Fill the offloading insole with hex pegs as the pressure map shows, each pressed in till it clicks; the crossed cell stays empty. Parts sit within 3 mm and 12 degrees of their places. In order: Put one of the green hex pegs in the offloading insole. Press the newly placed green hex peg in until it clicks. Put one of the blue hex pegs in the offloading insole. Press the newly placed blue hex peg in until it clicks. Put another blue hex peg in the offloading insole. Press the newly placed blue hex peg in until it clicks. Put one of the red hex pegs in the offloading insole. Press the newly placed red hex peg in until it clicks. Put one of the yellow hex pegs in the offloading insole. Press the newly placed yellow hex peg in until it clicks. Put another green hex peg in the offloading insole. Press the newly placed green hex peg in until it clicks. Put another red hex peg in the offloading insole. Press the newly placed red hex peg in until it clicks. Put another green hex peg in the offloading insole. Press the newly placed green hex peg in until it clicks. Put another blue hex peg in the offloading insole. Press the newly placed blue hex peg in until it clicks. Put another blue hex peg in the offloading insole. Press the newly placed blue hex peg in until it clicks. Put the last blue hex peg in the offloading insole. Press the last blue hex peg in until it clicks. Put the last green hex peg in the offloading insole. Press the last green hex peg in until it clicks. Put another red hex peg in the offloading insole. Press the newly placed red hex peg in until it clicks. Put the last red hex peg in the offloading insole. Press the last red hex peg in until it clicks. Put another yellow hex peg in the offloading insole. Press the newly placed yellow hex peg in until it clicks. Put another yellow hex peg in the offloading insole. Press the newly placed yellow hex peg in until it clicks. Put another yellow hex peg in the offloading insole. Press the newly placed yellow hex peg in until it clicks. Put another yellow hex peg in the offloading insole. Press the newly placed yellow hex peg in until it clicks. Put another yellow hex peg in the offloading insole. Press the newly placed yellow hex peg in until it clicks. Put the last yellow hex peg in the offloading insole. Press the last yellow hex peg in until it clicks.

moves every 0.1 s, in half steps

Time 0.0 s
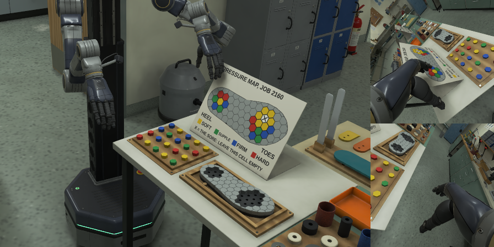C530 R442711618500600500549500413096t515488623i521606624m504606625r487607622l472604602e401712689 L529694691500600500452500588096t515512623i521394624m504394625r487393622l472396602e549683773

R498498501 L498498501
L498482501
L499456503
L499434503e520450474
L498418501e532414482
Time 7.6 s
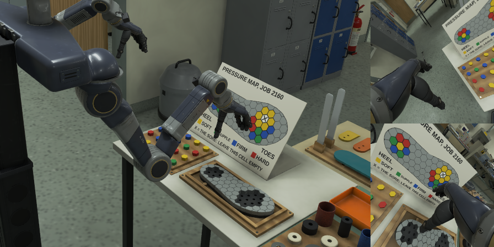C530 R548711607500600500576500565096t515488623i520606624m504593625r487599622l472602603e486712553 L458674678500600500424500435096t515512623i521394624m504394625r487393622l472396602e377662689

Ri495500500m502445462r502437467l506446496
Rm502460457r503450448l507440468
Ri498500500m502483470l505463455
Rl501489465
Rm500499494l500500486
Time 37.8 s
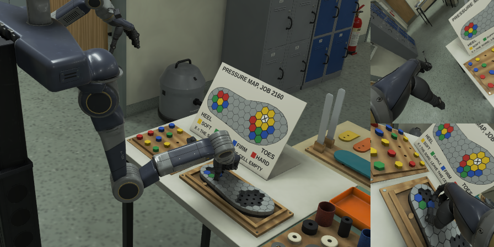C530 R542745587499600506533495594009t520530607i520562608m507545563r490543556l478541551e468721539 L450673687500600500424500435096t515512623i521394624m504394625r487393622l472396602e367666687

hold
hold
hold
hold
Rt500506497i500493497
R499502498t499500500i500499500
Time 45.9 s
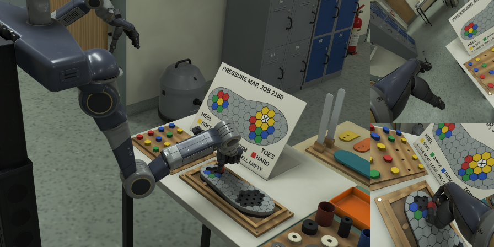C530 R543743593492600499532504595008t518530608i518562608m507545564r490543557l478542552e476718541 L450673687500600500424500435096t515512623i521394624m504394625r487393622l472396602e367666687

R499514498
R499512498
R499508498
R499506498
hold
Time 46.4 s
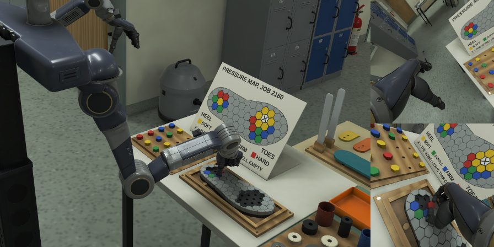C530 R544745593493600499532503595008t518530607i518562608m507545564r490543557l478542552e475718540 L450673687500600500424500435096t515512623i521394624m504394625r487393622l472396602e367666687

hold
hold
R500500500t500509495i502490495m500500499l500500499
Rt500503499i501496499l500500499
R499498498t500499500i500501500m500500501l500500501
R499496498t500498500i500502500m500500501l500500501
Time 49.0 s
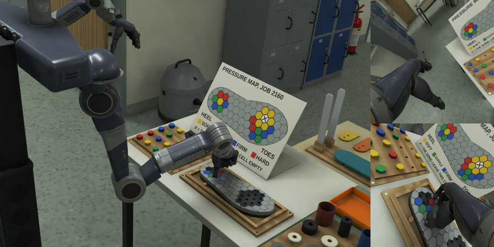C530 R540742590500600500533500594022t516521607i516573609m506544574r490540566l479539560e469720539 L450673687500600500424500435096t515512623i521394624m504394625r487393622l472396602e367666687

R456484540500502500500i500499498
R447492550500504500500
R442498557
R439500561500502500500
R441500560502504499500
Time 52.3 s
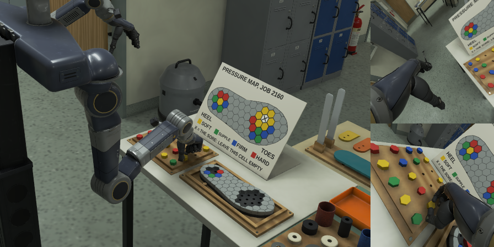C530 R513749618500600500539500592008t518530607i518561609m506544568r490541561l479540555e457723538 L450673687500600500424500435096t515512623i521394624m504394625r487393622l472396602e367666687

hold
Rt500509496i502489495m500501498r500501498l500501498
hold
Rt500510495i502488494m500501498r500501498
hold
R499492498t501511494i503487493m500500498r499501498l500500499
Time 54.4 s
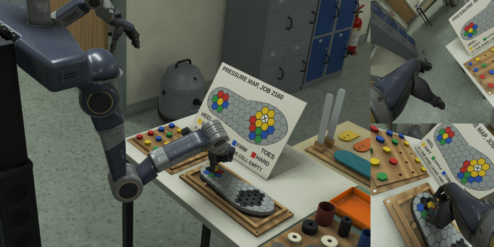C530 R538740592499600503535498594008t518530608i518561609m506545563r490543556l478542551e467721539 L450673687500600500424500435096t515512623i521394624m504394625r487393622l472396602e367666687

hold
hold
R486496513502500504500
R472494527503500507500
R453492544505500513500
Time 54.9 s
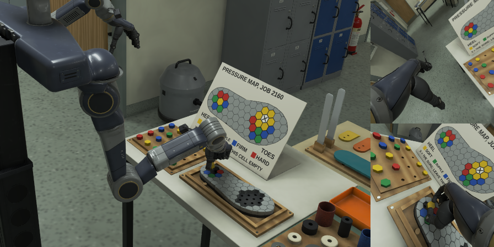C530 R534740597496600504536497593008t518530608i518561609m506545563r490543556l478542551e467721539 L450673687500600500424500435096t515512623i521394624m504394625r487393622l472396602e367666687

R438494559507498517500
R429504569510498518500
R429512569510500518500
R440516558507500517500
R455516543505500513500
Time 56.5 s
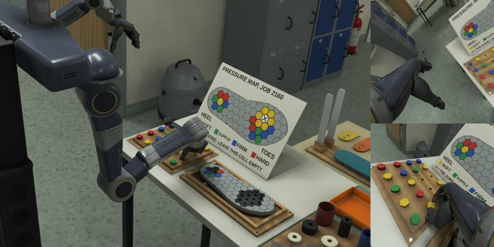C530 R512747618476596513535496594008t519529608i518561609m506545563r490543556l478542551e461722540 L450673687500600500424500435096t515512623i521394624m504394625r487393622l472396602e367666687

R499510498
hold
hold
R499500498498500501500t499510495i502490495
R499498498t500503498i501496498
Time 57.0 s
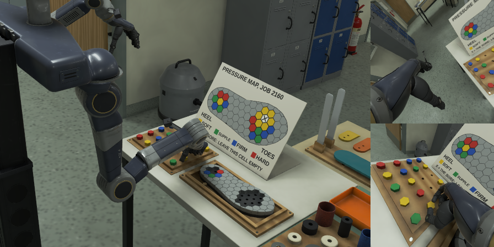C530 R512748618476596513535497594008t519530608i518561609m506545563r490543556l478542551e461722540 L450673687500600500424500435096t515512623i521394624m504394625r487393622l472396602e367666687

Rt500499500i500501500
Rt500497500i499502500
R499496498t500496500i499504500
R499494498t499493499i499509499m500499503r500499502l501499502
R499488498t499494500i499509499m500499507r500499504l500499502
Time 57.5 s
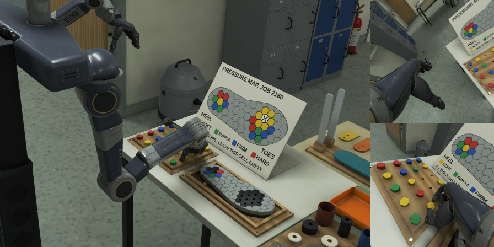C530 R512747618476596512535497594015t518525608i517566609m506544563r490542556l478542551e461722540 L450673687500600500424500435096t515512623i521394624m504394625r487393622l472396602e367666687

R499484498t498497499m500498507l501498505
R499488498m500500506r500499506l501497504
Rm500500505l501499505
Rr500499505l501500504
Rr500500502l500500502
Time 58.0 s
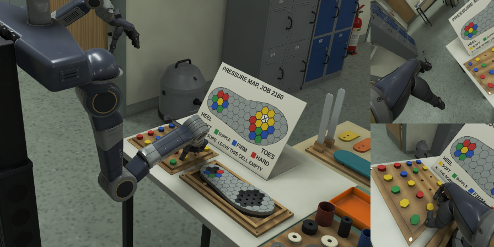C530 R512745618476596512535497594021t516522607i517572608m506543573r490541564l479539558e461722540 L450673687500600500424500435096t515512623i521394624m504394625r487393622l472396602e367666687

R499498498r500500502l500500501
R499496498498502494500
R497494499495504489500
R495498498490506482500
R497500497485508476500
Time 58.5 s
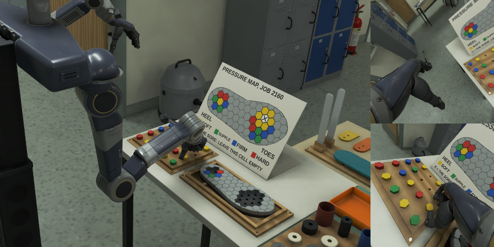C530 R512745618484598509538498593021t516522607i517572608m506543574r490541566l478539559e460722539 L450673687500600500424500435096t515512623i521394624m504394625r487393622l472396602e367666687

R497500499485508476500
R497502499490506480500
R497504499495504487500
R499504498497502493500
hold
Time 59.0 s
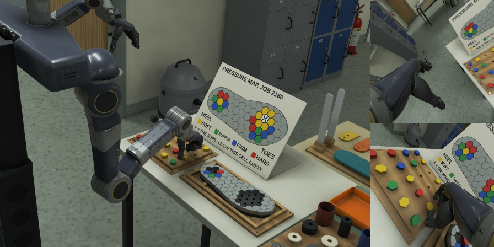C530 R512746618500600500542500591021t516522607i517572608m506543574r490541566l478539559e457723538 L450673687500600500424500435096t515512623i521394624m504394625r487393622l472396602e367666687

hold
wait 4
R498500496500502500500
hold
hold
hold
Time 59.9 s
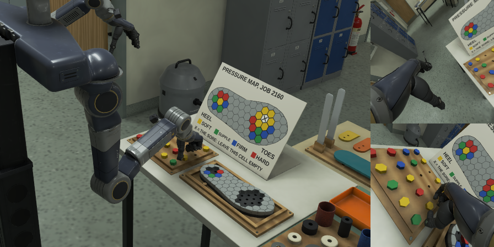C530 R512746617500600500543500590021t516522607i517572608m506543574r490541566l478539559e457723538 L450673687500600500424500435096t515512623i521394624m504394625r487393622l472396602e367666687

R502510499t501505500i501494500
R502520499500498500500
R499514498i501494500
Ri500494500
Rt500501500i500494500
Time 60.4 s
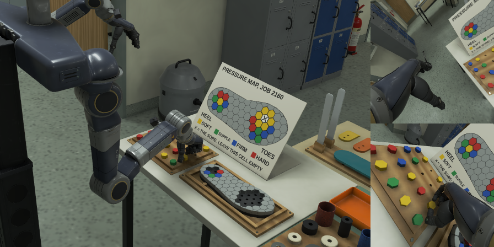C530 R512749618500600500542500591012t517527607i518565608m506543574r490541566l478539559e456723538 L450673687500600500424500435096t515512623i521394624m504394625r487393622l472396602e367666687

Rt500502500i501494500
Rt500503500i501494500
Rt500501500i500499499
Rt500504498i501495497m500500499r500500499l501500499
Rt501509496i502491494m500500497r500500497l501500497
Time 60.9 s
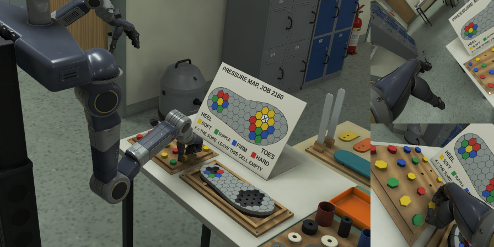C530 R512749618500600500542500591009t517528607i518561609m506543573r490541566l479539559e456723538 L450673687500600500424500435096t515512623i521394624m504394625r487393622l472396602e367666687

Rt501511495i502488493
Rm500500497r500500497l501500497
Rm500500497r500500497l501500498
Rm500500497l500500498
Rm500500497r500500497l500500498
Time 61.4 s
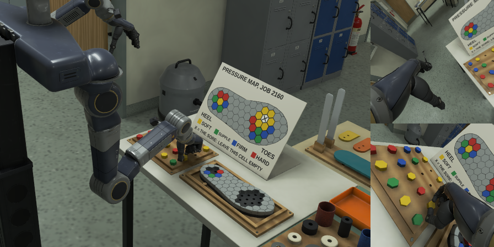C530 R512749618500600500542500591008t518529607i518561609m506543568r490540561l479539555e456723538 L450673687500600500424500435096t515512623i521394624m504394625r487393622l472396602e367666687

R499492498
R499480498m500500497r500501497l500501498
R499468498
R503464497
R512470486m500501498r500501498l500501499
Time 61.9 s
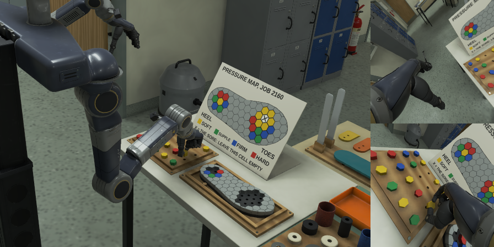C530 R513743618500600500542500591008t519529607i518561609m506543565r490541558l479540552e458722539 L450673687500600500424500435096t515512623i521394624m504394625r487393622l472396602e367666687

R525478472502498499500
R546482450503496501500
R563484434503494501500t499510494m500501499r500501499l500501499
R571494427503494501500
R571504427503494501500
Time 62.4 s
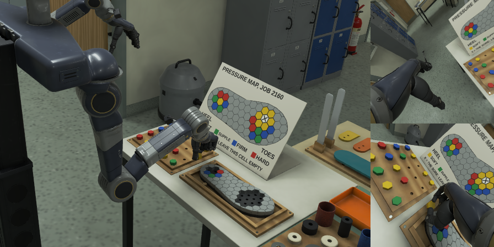C530 R526739604500600502539498592009t518529607i518561609m506545563r490543556l478542551e462722540 L450673687500600500424500435096t515512623i521394624m504394625r487393622l472396602e367666687

R561506438502494499500
R544504451500496500500
R528504469500498500500
R515504483e512498493
R505502491
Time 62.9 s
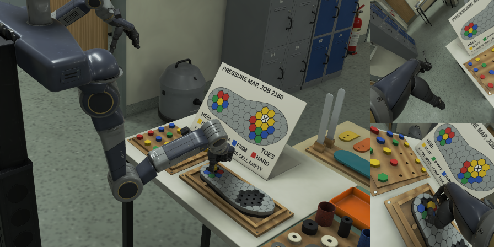C530 R538740592499600503535497594009t518529607i518561609m506545562r490543556l478542551e467721539 L450673687500600500424500435096t515512623i521394624m504394625r487393622l472396602e367666687

hold
hold
hold
hold
R501506497501490502500
R501514497504484505500
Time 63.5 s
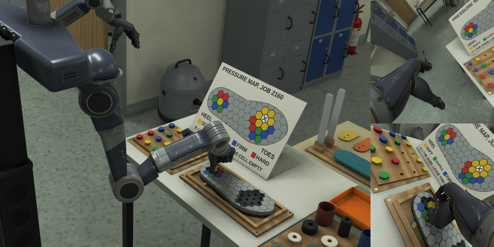C530 R538742592498600503531497595009t518529607i518561609m506545562r490543556l478542551e468721539 L450673687500600500424500435096t515512623i521394624m504394625r487393622l472396602e367666687

R501518497503490503500
R498518496501496502500
R498514496
R500512496
hold
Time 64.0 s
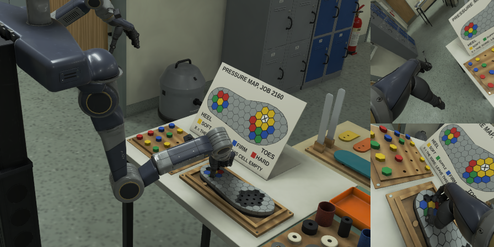C530 R538745592497600504528497596009t519529607i518562609m506545562r490543556l478542551e468721539 L450673687500600500424500435096t515512623i521394624m504394625r487393622l472396602e367666687

hold
Rt499508495i502490495
R499500498t500503499i501497499
Rt500499500i500501500
R499498498t500497500i500502500
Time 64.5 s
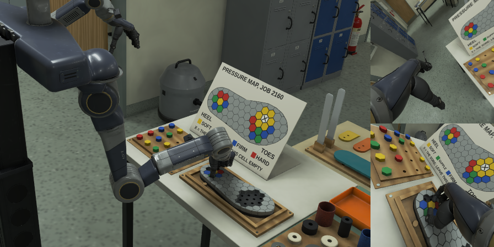C530 R538745592497600504528497596009t519529607i518562609m506545562r490543556l478542551e468721539 L450673687500600500424500435096t515512623i521394624m504394625r487393622l472396602e367666687

R498490496499500498500t500496501i499504500
R497484493497500497500t499495501i499505500
R494486481495500498500t499494500i499509499m500499505r500500503l501498503
R492494471497500497500i499507499m500498507r500499504l500499503
R493504473497500497500t499498499m500499508r500498507l501498506
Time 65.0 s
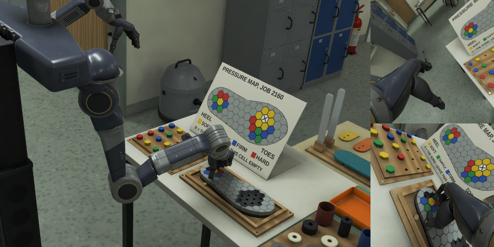C530 R537743587499600501528499596021t518521607i517572608m506543568r490542559l478541553e467721538 L450673687500600500424500435096t515512623i521394624m504394625r487393622l472396602e367666687

R497510484497500497500t499500499i500501500m500500506r500499504l500499504
R499518492m500500504r500500504
R498526496m500500503r500500502l500500502
R497530497i500500501r500500502
R497530497r500500502
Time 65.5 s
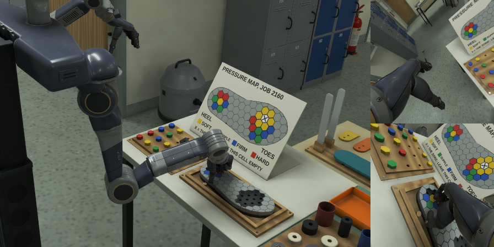C530 R537746586501600501528499596020t516522605i517572606m506543574r490541565l478540558e465721537 L450673687500600500424500435096t515512623i521394624m504394625r487393622l472396602e367666687

R498526496i499500503l501500501
Rr500499501
Rt500499502
hold
R498522496t500499503i499501504
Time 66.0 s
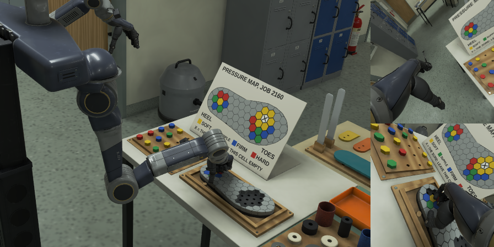C530 R537746586501600501528499596020t516522605i517571606m506543574r490540566l479540559e465721538 L450674687500600500424500435096t515512623i521394624m504394625r487393622l472396602e367666687

R498502494
R497484497i499502504
R487478505
R474478515500498500500t500500499i500500499
R453480526500494500500
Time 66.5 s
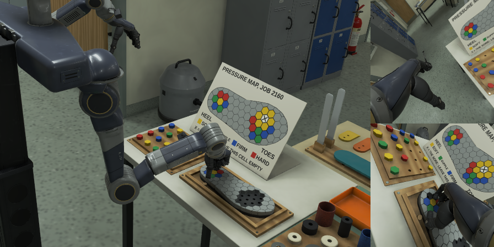C530 R533742589500600500527500596021t516522607i516572609m506543574r490540566l479540559e465722538 L450673687500600500424500435096t515512623i521394624m504394625r487393622l472396602e367666687

R436484540500494500500i500499498
R421492550500492500500
R415498555500492500500i500500499
R420510553500492500500
R429518547502492499500
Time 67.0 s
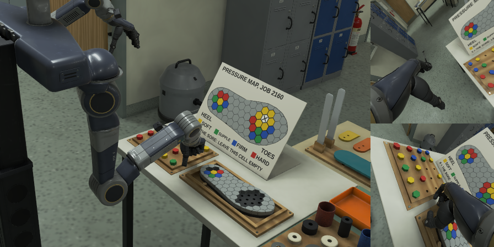C530 R512742603500600499519501598021t516522607i517572607m506543574r490540566l479540559e455723536 L450673687500600500424500435096t515512623i521394624m504394625r487393622l472396602e367666687

R441520536503494501500
R454520526501496502500
R470518517
R484514509
hold
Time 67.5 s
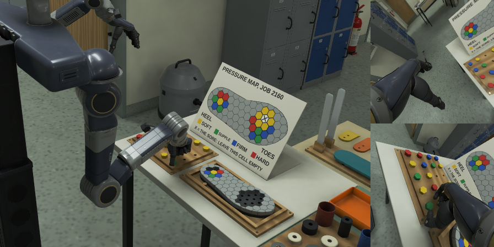C530 R502746609500600500517500599021t516522607i517572607m506543574r490540566l479540559e450723534 L450673687500600500424500435096t515512623i521394624m504394625r487393622l472396602e367666687

hold
hold
R499500498
R499502498t501504500i501496500
R499510498t501505500i501495500
R501516497
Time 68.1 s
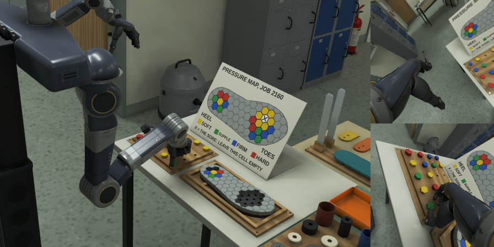C530 R502748609500600500517500599015t517525607i517568607m506543574r490540566l479540559e449723534 L450673687500600500424500435096t515512623i521394624m504394625r487393622l472396602e367666687

R501510497i500495500
R499502498t500502500i500495500
Rt500502500i500495500
Rt500503500i500495500
Rt500503500i500495500
Rt500499500i500499500
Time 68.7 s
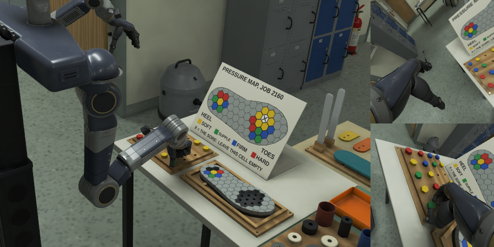C530 R503749610500600500517500599009t517529607i518562608m506543574r490540566l479540559e449723533 L450673687500600500424500435096t515512623i521394624m504394625r487393622l472396602e367666687

Rt501503498i501497498m500500499r500500499
Rm500500497r500500498l500500499
Rt501505498i501496498r500500497l500500498
Rt500504498i501494498m500500497l500500498
Rm500500497r500501498l500500498
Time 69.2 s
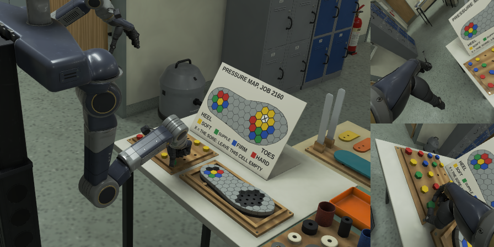C530 R503749609500600500517500599008t518530607i518562608m506543571r490540563l479540557e449723533 L450673687500600500424500435096t515512623i521394624m504394625r487393622l472396602e367666687

Rt500505498i501493497r500501498l500501498
hold
Rt499506497i501491496m500501498r499501498l500501498
hold
Rt500508496i502490495m500500498r500501498l500500498
hold
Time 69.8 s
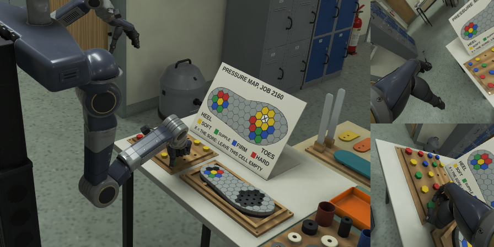C530 R503749609500600500517500599008t518530607i518562608m506544567r490542560l478541554e449723533 L450673687500600500424500435096t515512623i521394624m504394625r487393622l472396602e367666687

Rt500509496i502489495m500500498r500501498
hold
Rt500510495i502488494m500501498r500500498l500501499
R499492498
R499480498t500511494i502487493m500500498r500501498l500501499
R501470497
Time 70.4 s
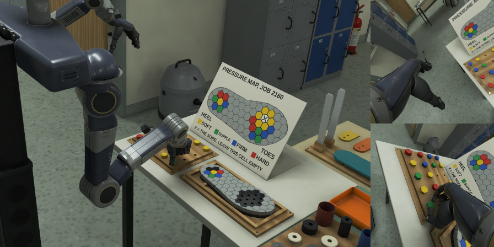C530 R503747609500600500517500599008t518530607i519562608m506545564r490542557l478542552e450723534 L450673687500600500424500435096t515512623i521394624m504394625r487393622l472396602e367666687

R503466497
R514470492500502500500
R531478485500504500500
R557480476500510500500
R579484467500514500500
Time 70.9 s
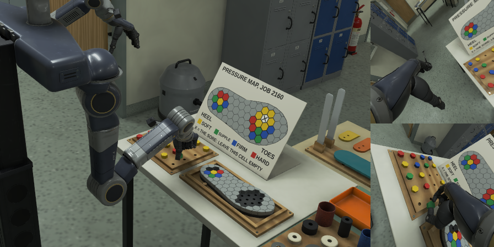C530 R510740607500600500521500598008t518530607i518562608m506544563r490543556l478542552e455723536 L450673687500600500424500435096t515512623i521394624m504394625r487393622l472396602e367666687

R590494462500516500500
R588502463500516500500
R573506467500514500500
R555506475500510500500
R536504483501506497500
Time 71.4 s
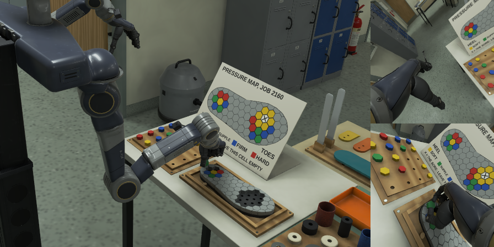C530 R531740598499600500534501594008t518530607i518562608m506544563r490543556l478542552e465721539 L450673687500600500424500435096t515512623i521394624m504394625r487393622l472396602e367666687

R520504490501504497500
R507502495
hold
hold
hold
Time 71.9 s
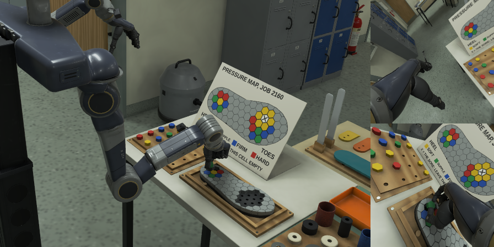C530 R534740597500600500535500594008t518530607i518562608m506544563r490543556l478542552e466721539 L450673687500600500424500435096t515512623i521394624m504394625r487393622l472396602e367666687

R499508498496502502500
R500514496495502504500
R501516497497502503500
R501516497
R499514498
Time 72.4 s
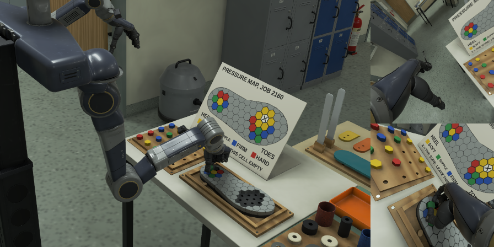C530 R535745596498600497537503593008t518530607i518562608m506544563r490543556l478542552e466721539 L450673687500600500424500435096t515512623i521394624m504394625r487393622l472396602e367666687

R499510498
hold
R499504498
hold
hold
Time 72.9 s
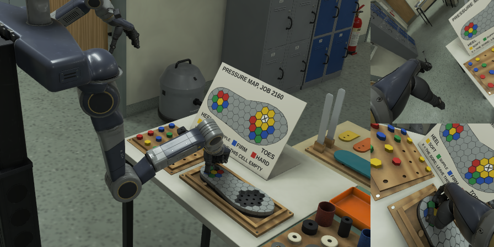C530 R534745596498600498537503593008t518530607i518562608m506544563r490543556l478542552e466721539 L450673687500600500424500435096t515512623i521394624m504394625r487393622l472396602e367666687

R499502498t500508496i502490495l500500499
Rt500503499i501496499l500500499
R499500498t500499500i500501500l500500501
R499498498t500497500i500502500l500500501
R498490496t500496501i499504500
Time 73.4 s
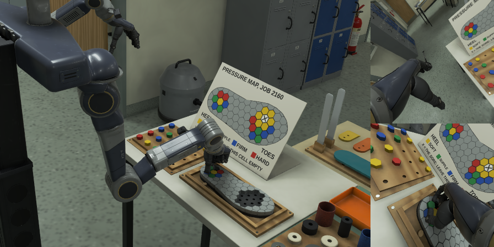C530 R534745596498600497537503593011t518528607i518563608m506544563r490543556l478542552e466721539 L450673687500600500424500435096t515512623i521394624m504394625r487393622l472396602e367666687

R496484491502500499500t500495501i499505500
R493486479504500498500t499494500i499508499m500499505r500498503l501498502
R489494468503500497500t499496499m500500506r500499503l500499503
R491504473m500500507r500498506l501498505
R494512485502500499500m500500506l500500503
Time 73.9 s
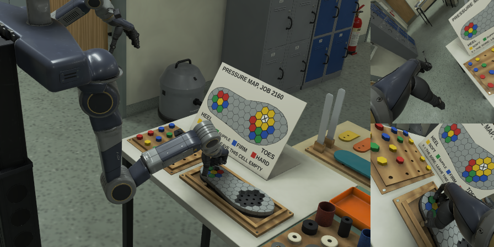C530 R533743591500600500537500593021t517522607i517572607m506544570r490541561l478540556e462722538 L450673687500600500424500435096t515512623i521394624m504394625r487393622l472396602e367666687

R497518493m500500505l500500503
R498526496r500500502l500500502
R498530496r500500502
R498530494i499500503r500500502l501500501
R498528494r500500502l501500501
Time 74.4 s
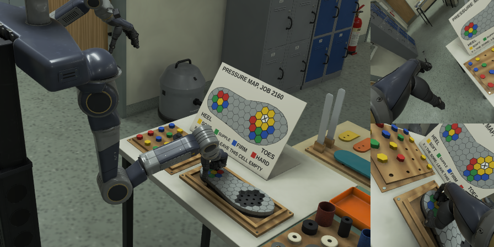C530 R533746591501600501537499593020t517523605i517572606m506544574r490541565l478540559e460722537 L449673687500600500424500435096t515512623i521394624m504394625r487393622l472396602e367666687

Ri499501503
Rl500499501
Ri499501504
R500522496t500499503
R500504496
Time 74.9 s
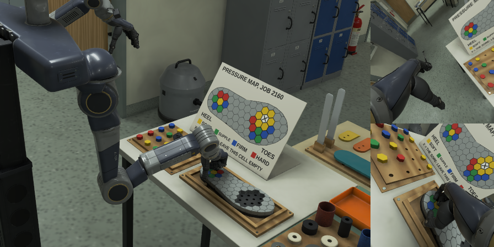C530 R533746591501600500537499593020t517522606i517571607m506544574r490541566l478539560e460722537 L450674687500600500424500435096t515512623i521394624m504394625r487393622l472396602e367666687

R498484496t500499503
R492478506t500499501
R483478516500504500500t500500499
R468482533500506500500i500499498
R456484551500508500500
